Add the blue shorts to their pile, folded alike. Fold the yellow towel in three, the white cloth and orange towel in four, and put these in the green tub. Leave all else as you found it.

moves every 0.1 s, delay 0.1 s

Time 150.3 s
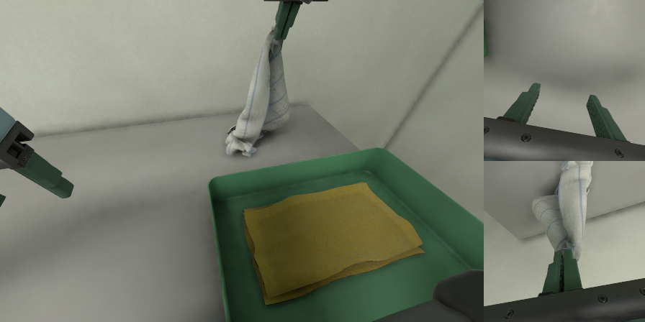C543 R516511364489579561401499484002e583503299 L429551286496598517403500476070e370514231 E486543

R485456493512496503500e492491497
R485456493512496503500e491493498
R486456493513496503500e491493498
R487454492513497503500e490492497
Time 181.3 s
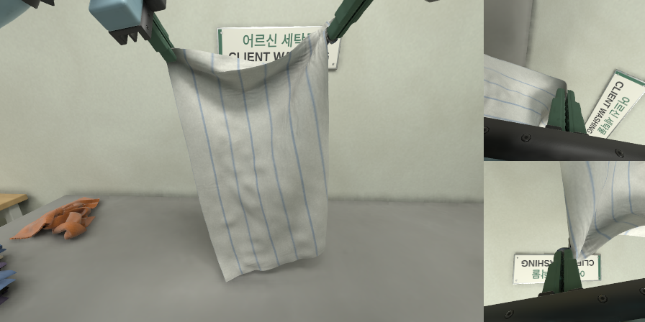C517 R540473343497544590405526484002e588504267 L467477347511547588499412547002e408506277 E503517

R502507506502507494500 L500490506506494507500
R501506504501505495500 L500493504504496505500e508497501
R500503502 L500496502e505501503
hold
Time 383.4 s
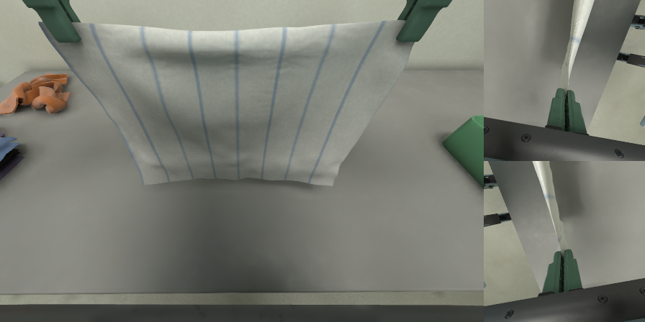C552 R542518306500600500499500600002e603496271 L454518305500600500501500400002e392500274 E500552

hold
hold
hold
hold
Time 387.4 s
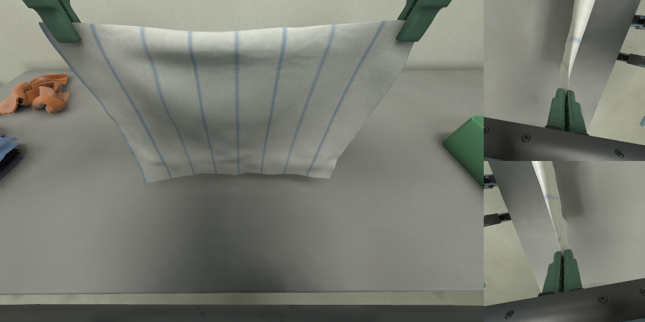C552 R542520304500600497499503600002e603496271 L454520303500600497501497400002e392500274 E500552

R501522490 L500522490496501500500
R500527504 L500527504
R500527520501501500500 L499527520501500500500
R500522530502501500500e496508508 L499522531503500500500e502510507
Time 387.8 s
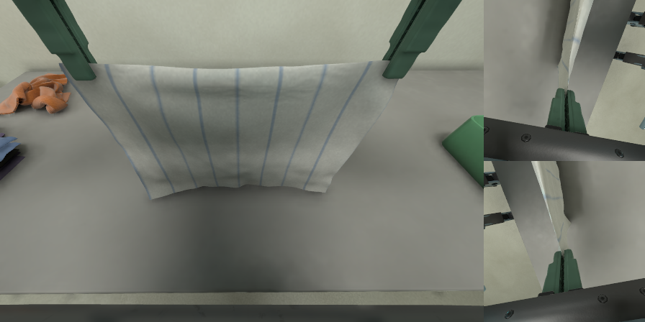C552 R542531307500600496500504600002e605502273 L453531307500600496500496400002e389506275 E500552

R500517535503500500500 L500517536503500500500e506507508
R500515537503500500500 L500515537503500500500e508507509
R499518536503500500500 L500518536503500500500
R499522533 L499521534503500500500
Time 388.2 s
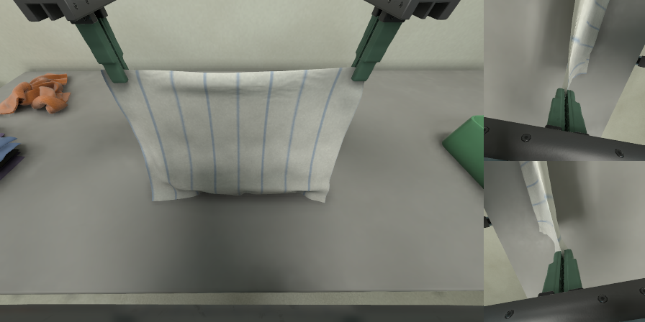C552 R542538323500600500500500600002e602505278 L453539322500600500500500400002e393509279 E500552

R499524530503500500500 L500524530503500500500
R500527528 L500527528
R500529528502500500500 L500529528502500500500
R500531528502500500500 L500531528
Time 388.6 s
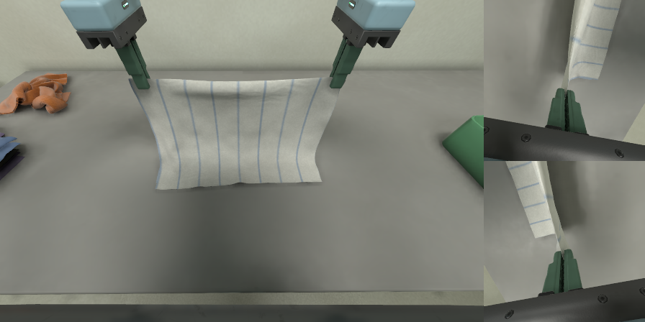C552 R542549333500600502500498600002e598511282 L453549333500600502500502400002e396515284 E500552

R500531527502500500500 L499531527502500500500
R500531526502500500500 L499531526503500500500
R499530526502500500500 L500530527
R500530526503500500500 L500530527502500500500
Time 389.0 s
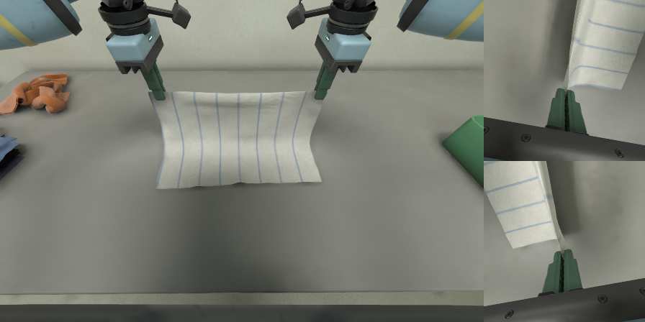C552 R542564346500600505499495600002e594518287 L453564346500600505500505400002e399522287 E500552

R500530527e489513508 L500530527502500500500e512511506
R500530526502500500500e487512508 L499530526502500500500
R499530526502500500500 L499529526503500500500
R499531526 L500530526
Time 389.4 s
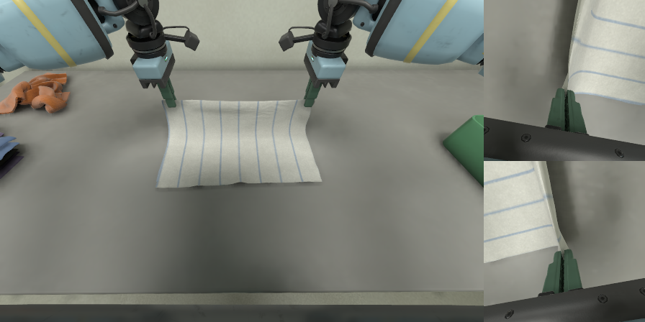C552 R542575356500600507499493600002e588524291 L453575356500600508500508400002e405527291 E500552

R500532526502501500500 L500532526502500500500
R500530524503501500500 L500530525502500500500
R500524519 L499524520502500500500
R500516513 L500516513
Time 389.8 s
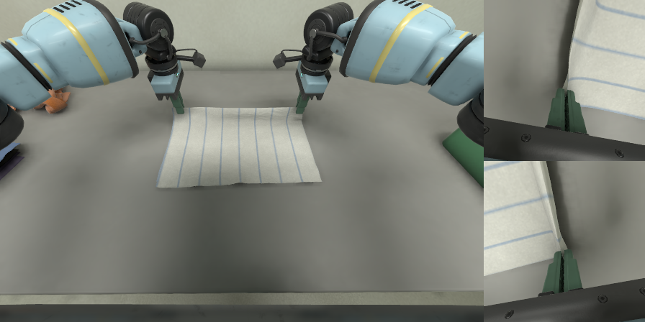C552 R542588366500600510500490600002e581531294 L453588366500600510500510400002e412533294 E500552

R500507507 L500508506
L500502502501500500500
hold
hold
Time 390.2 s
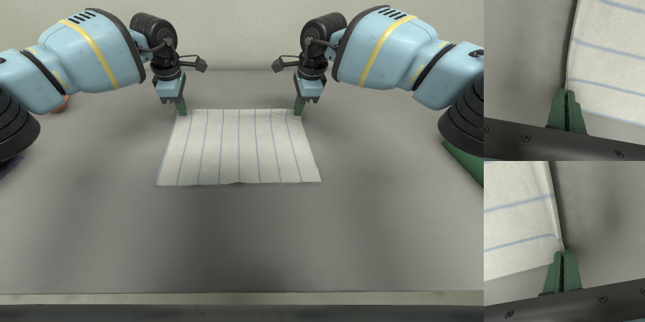C552 R542589368500599510500490599003e579533295 L453590367500599510500510401002e413535294 E500552

R500500500500500500521 L500500500500500500522
hold
hold
hold
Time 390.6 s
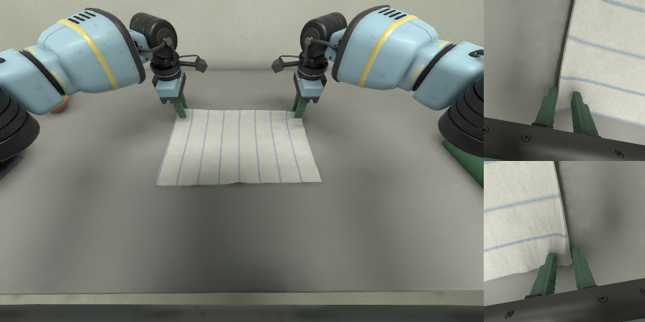C552 R542589368500599510500490599023e579533295 L453590367500599510500510401024e413535294 E500552

hold
hold
R500487502500500500504 L499486502500500500503
R499474504500500501508 L499474504500499500507
R498472504500505501500 L501472503500495500500
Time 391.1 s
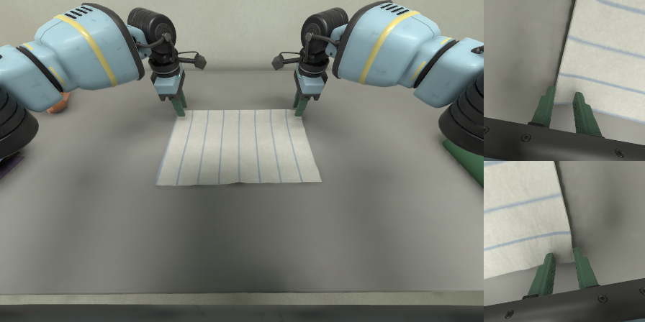C552 R542582369500599510501490599031e578530295 L453583368500599511502511401031e415532295 E500552

R498480502499510502500 L502479499498491500503
R495485501499514503500 L504484494498487499500
R493489500499516503505 L506489489498484499500
R489491499499517503500 L509491484498483499500
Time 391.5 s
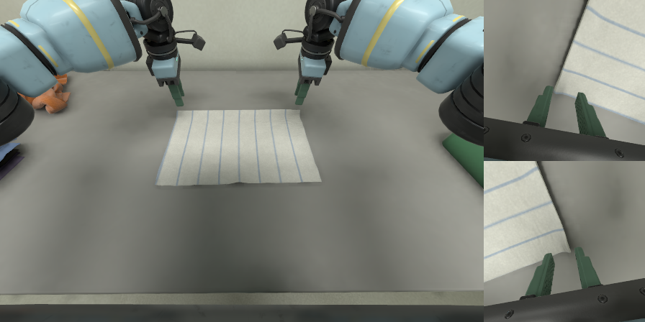C552 R540577369498600509519491598036e574527295 L454577366499600508519508402034e416528294 E500552

R487492499498518503500 L511492481497484499504
R486494500498518503500 L512494478497484499500
R485495500499518503505 L513495476497483499503
R483496500499518503500 L515496475497483499500
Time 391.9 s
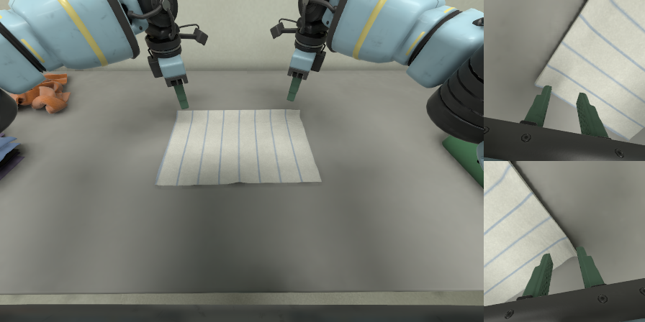C552 R534574369496600508545495589041e569526295 L460574357499600505542505410041e412526293 E500552

R483496500499517503500 L516497475497484499500
R482498499498517503500 L516498475497484499500
R483499499499517503504 L515499477498483499504
R483500499500517503500 L516500478498483499500
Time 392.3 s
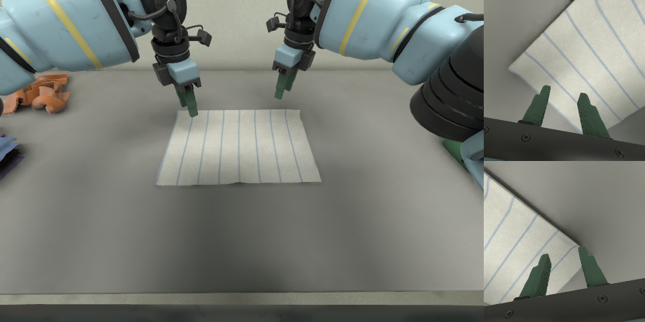C552 R526573369493600507566499575045e564526296 L466573346499600501563502423045e410525292 E500552

R483501500501517502500 L516501478498482499500
R483502500502517501500 L517502478499482499500
R482504499502517501503 L518504479500482499503
R481505499502517501500 L520505479500482500500
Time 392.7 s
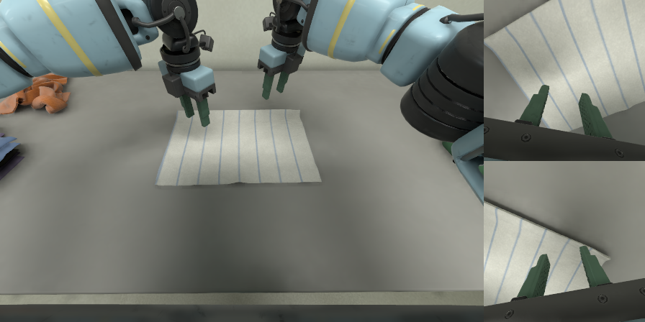C552 R518574369494599512585499553048e561526296 L475574336500600501583500445048e409525292 E500552

R480507499502516501500 L521507478499482500500
R479509499502516501500 L522509478499482500500e507498502
R479510499502517501503 L522510478499482500503
R478511499502517501500 L523511477499482500500
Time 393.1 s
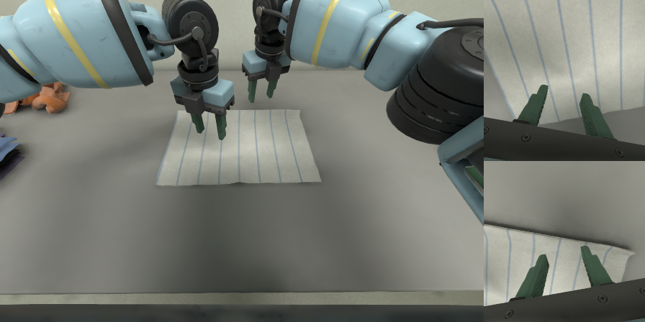C552 R509578368496599516595499530051e556527296 L484578326500600500595500469051e413525293 E500552

R477513499502517501500 L524513477499482500500
R477514499502517501500 L525514477500482500500
R478514499502516501500 L525514477500483500503
R482511499502512501500 L520512482500486500500
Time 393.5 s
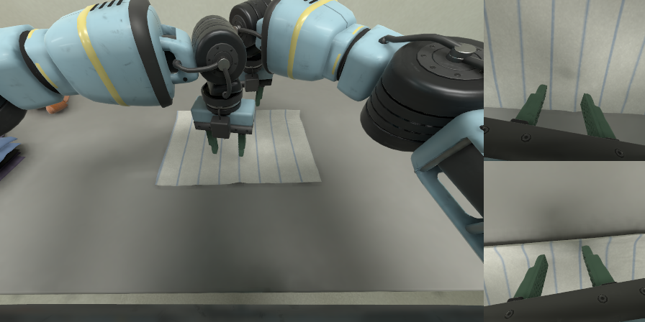C552 R499584368499598520600500506051e547530295 L494584316500600500600500494054e419526295 E500552

R487508500501509500503 L514508488500490500500
R493505500 L507504494
L502502498
R501500500501500500500
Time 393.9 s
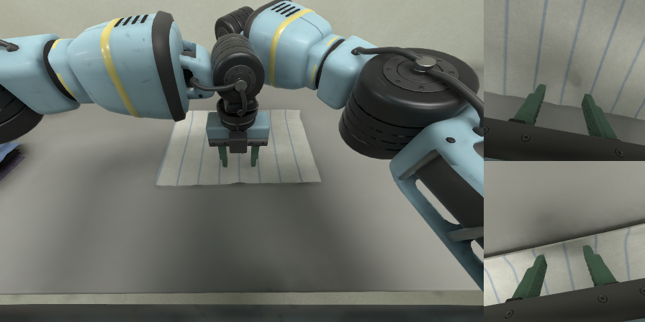C552 R497586368500598520600500501054e542532294 L497586314500600500600500500054e421527295 E500552

hold
hold
L500499500
hold
hold
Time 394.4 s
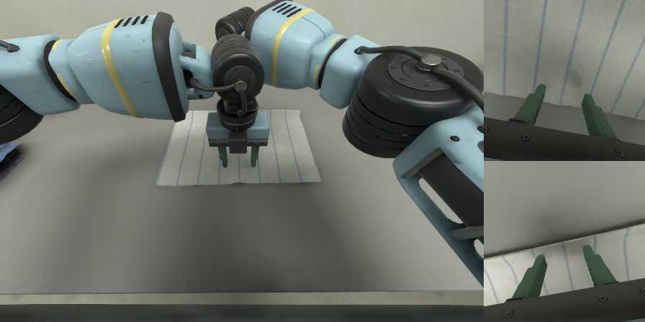C552 R497585368500598521600500501054e543532295 L497586314500600500600500500054e421527295 E500552

hold
R499506499 L500506500
R499511498500500500497 L500513499500499500497
R499514497 L499516499
R499512497 L499514499
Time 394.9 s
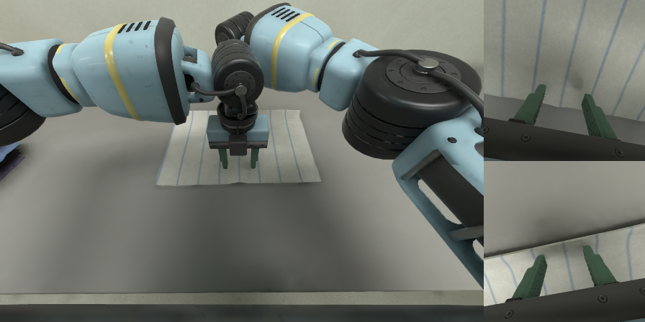C552 R496589367500598521600500501051e544533295 L497590314500600500600500501051e421529296 E500552

R499508498 L499508499
hold
L500500500
hold
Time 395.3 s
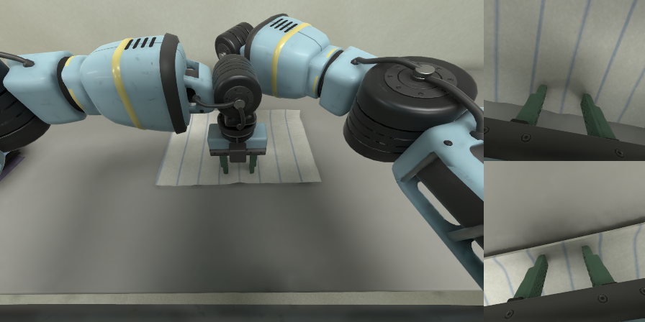C552 R496591366500598521600500501051e545534295 L497592314500600500600500501051e421530296 E500552

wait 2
R500502500 L500502500
R500504500 L500504500
R500505500 L500506500
R500504500 L500505500
R500504500 L500504500
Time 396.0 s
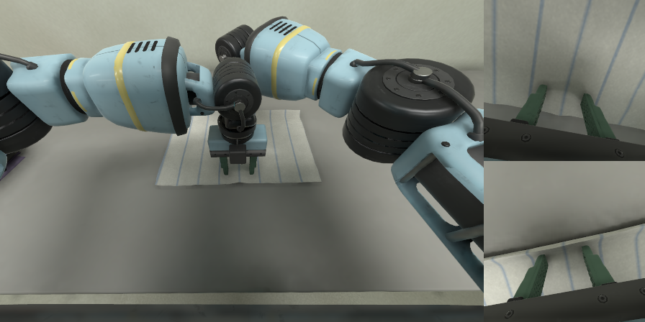C552 R496593367500598521600500501052e545535295 L497593314500600501600500501051e421531296 E500552

hold
hold
R500504501499500500493 L500504500499500499494
hold
hold
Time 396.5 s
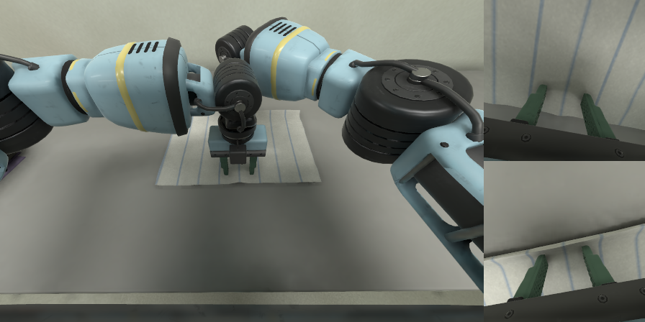C552 R496593367500598521600500501046e544535295 L497593314500600500600500501046e421531296 E500552

L501504500500500500500
R500503500500500500494 L500504500500500500493
hold
hold
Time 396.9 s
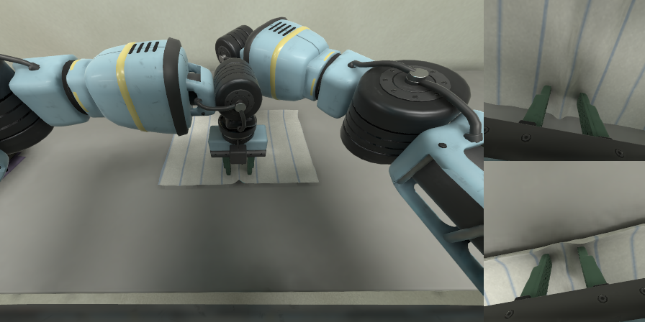C552 R496593367500598521600500501039e544535295 L497593314500600500600500501039e421531296 E500552

hold
R501504500500500500492 L500504501500500500493
hold
hold
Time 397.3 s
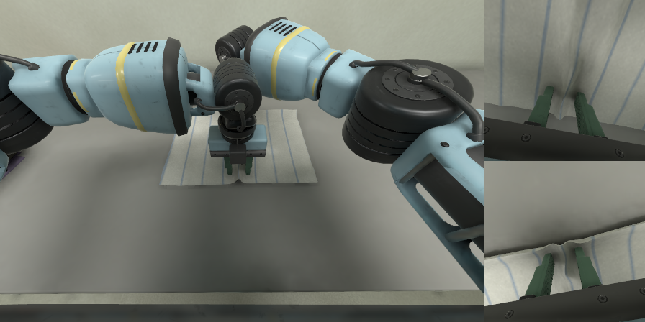C552 R496593367500598522600500501032e545535296 L497593314499600500600501501033e421531296 E500552

hold
R500504501499500500494 L500504500500500499493
hold
hold
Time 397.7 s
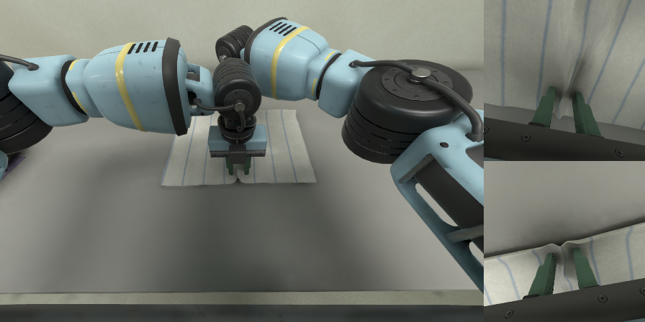C552 R496593367500598521600500501027e544535295 L497593314500600500600500501026e421531296 E500552

hold
R500503501500500500492 L501504500500500500492
hold
hold
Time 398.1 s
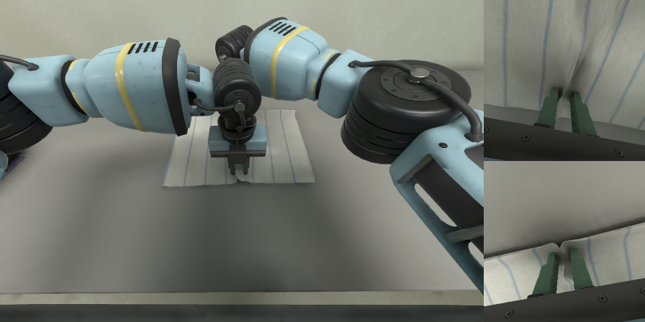C552 R496593367500598521600500500019e544535295 L497593314500600500600500501019e421531296 E500552

hold
R500504501500500500493 L500504500500500500493
hold
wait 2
R501504501500500500493 L500504500499500500493
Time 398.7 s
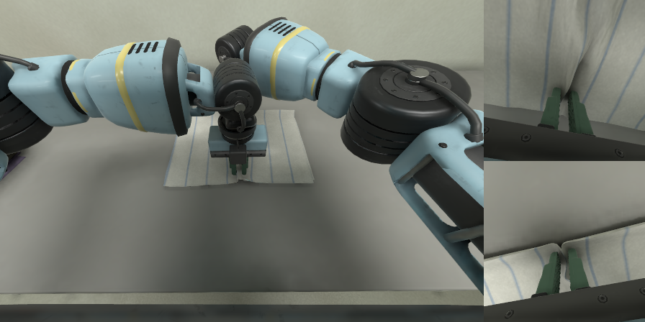C552 R496593367500598521600500500013e544535295 L497593314500600501600500501013e421531296 E500552

R501504501500500500493 L500504500499500500493
hold
hold
hold
R501504501500500500490
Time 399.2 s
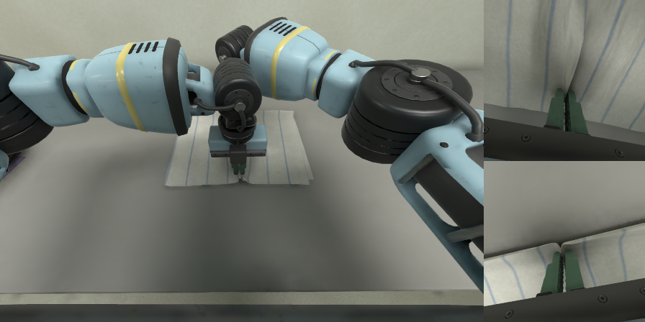C552 R496593367500598521600500500003e545535295 L497593314500600500600500501005e421531296 E500552

hold
R501504501
hold
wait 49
R502495501499501500500 L499494500500502500500
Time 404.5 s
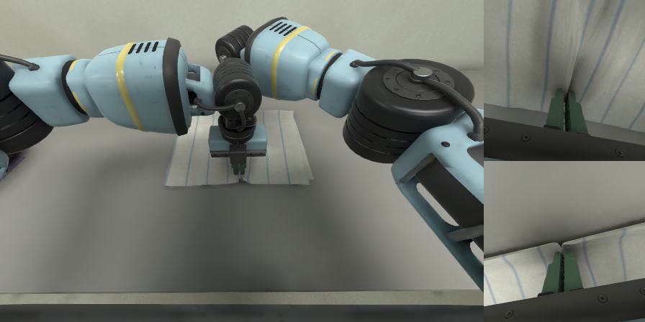C552 R496592366500598521600500500003e545535296 L497593314500600500600500501004e421531296 E500552

R503484501499503500500 L498483500500503500500
R506472501500506500500 L496470500500506500500e496482497
R510465499499510500500 L493464499500510500500e493479496
R514463497498512500500 L490462499500513500500
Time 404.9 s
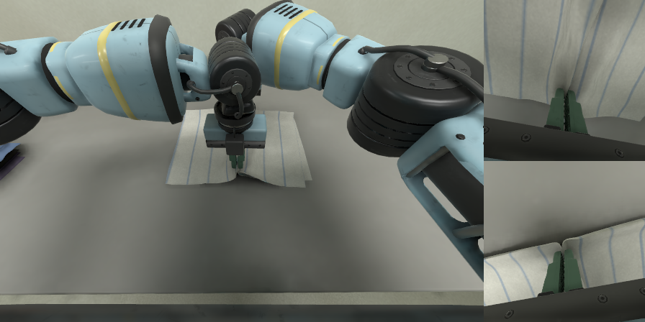C552 R499580366502598519599500489003e545529295 L494580314500600500599500489004e419525295 E500552

R516466496498514500500 L488466499500514500500
R516470495498515501500 L488469499500515500500
R516473493498515501500 L488473499500515500500
R515476492498515501500 L489476500500515500500
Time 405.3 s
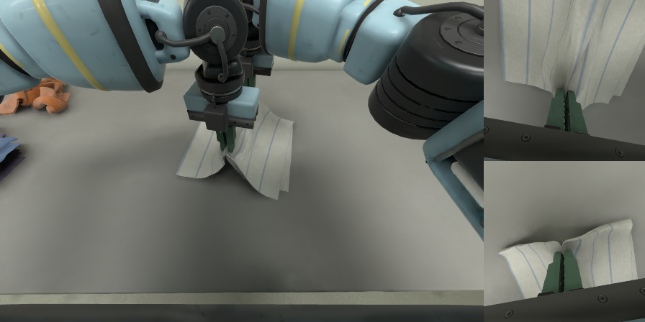C552 R506568364505599516595500468003e550522294 L489568313500600500595500468004e415520293 E500552

R515478491497515501500 L489479501500514500500
R514480490497515501500 L489480501500514500500
R514481489498514501500e515486497 L489481502500515500500
R513482487498514501500e517484495 L489482502500515501500
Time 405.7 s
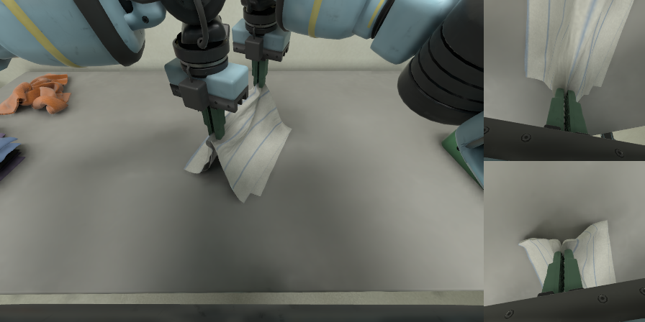C552 R512558359506599512586501448003e556516293 L485559314500600500585500448004e411517291 E500552

R514483486497515502500 L489483501500515501500
R512483485497515502500 L490483501500515500500
R512484484498515501500 L490484502500514500500
R510482484498515501500 L491483502500514500500
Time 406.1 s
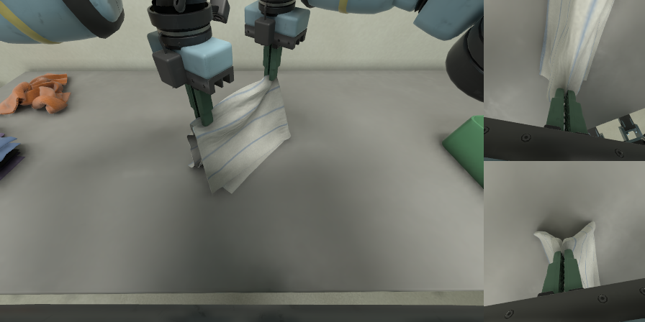C552 R517552353506600508574501432003e563510291 L481552315500600500574500433004e409515289 E500552

R510482483497515501500 L492482500500515500500
R508482482498514502500 L492482499500515500500e496490495
R508483481499515502500 L492483500500515501500e497487494
R508482479499515502500 L493483500500515501500e497483492
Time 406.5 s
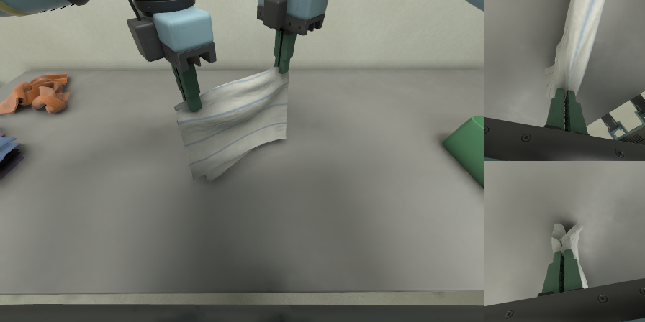C552 R521544344504600504555501416003e571505289 L477544315500600500554500416004e407511287 E500552

R508483477499515501500 L494483500500514500500
R508483475499515502500 L494482500500514500500
R507483475498514502500 L494483500500515500500
R506482474498514502500 L495482500500515500500
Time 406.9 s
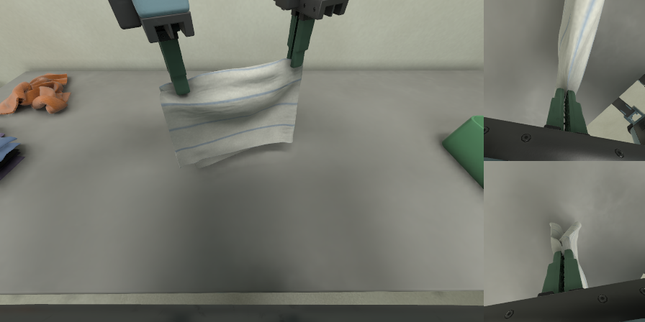C552 R524537335502600502538501407003e579500285 L475537315500600500537500407004e407507286 E500552

R504481473499515502500 L495481499500514500500
R503479472499515501500 L496479499501514500500
R502477471499514501500 L496477498501515500500e503489496
R500474470499514501500 L496475496500514501500e503481491
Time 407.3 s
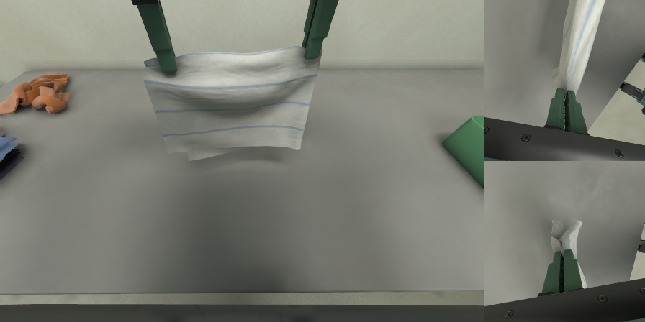C552 R525528323500600500517500401003e585495280 L473528314500600500516500401004e408504284 E500552

R499473471500513500500 L496473493500512501500e502479489
R499477475500510500500 L497477493500510500500e502485492
R499484482499507500500 L498484495500507500500
R499492492 L499493498500504500500
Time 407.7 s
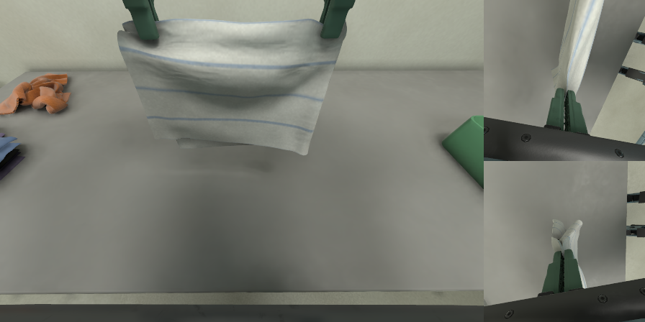C552 R525519313500600500501500400003e587489275 L472519312500600500502500400004e409497281 E500552

R500497498500501500500
R500500500 L500500500
hold
hold
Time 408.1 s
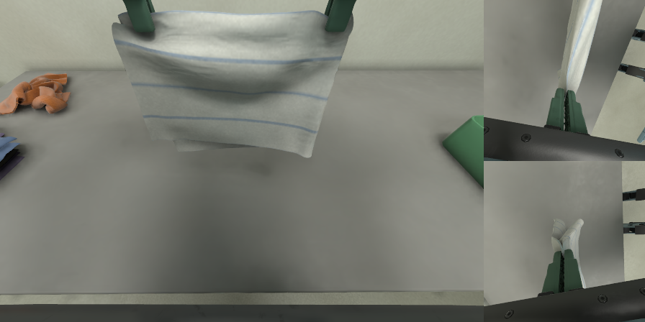C552 R524518312500600500501500400003e587488274 L472518312500600500500500400004e409497281 E500552

hold
hold
hold
hold
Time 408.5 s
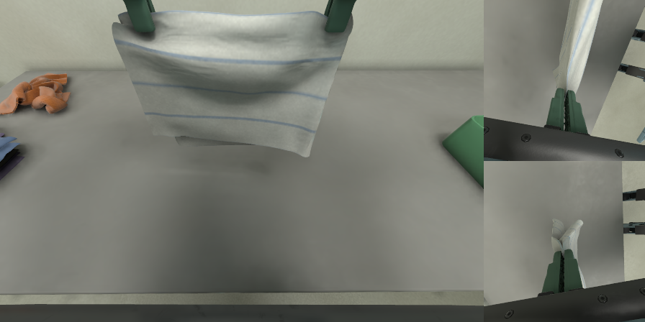C552 R524518312500600500501500400003e587488274 L472518312500600500500500400004e409497281 E500552

hold
hold
hold
hold
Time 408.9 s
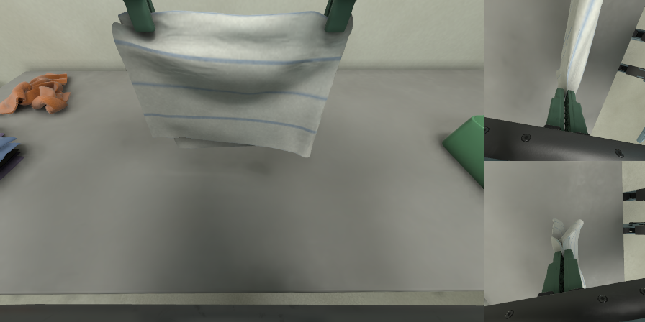C552 R524518312500600500501500400003e587488274 L472518312500600500500500400004e409497281 E500552

hold
hold
hold
hold
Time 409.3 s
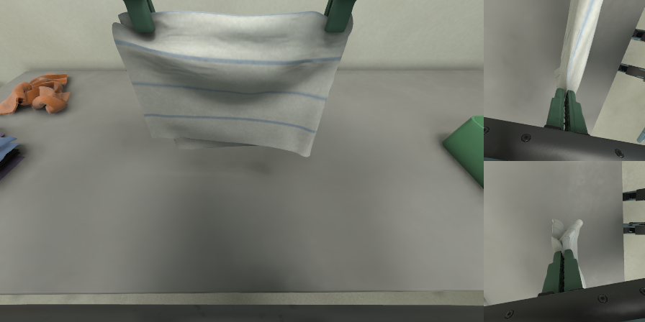C552 R524518312500600500501500400003e587488274 L472518312500600500500500400004e409497281 E500552

hold
hold
hold
hold
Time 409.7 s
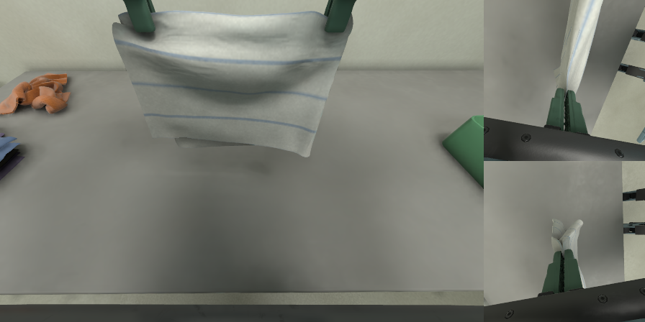C552 R524518312500600500501500400003e587488274 L472518312500600500500500400004e409497281 E500552

hold
hold
hold
hold
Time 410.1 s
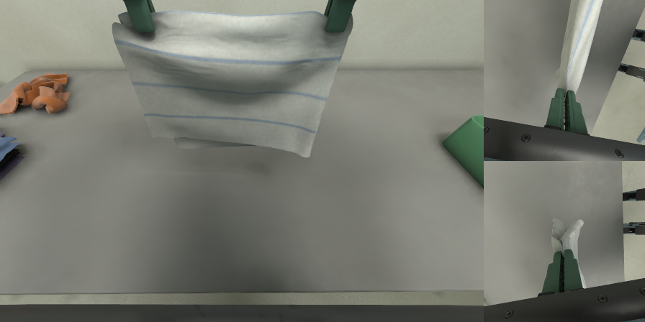C552 R524518312500600500501500400003e587488274 L472518312500600500500500400004e409497281 E500552

B500498500
B500497500
B499495500
B499493500
